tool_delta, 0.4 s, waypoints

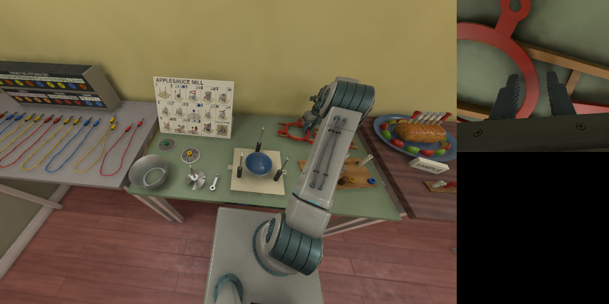R 451 629 613, -1 100 0, 99 1 14, 31. Base. Camera 651, 0 81 59, 100 0 0

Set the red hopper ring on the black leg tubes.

R500500500500500500469 B500500500
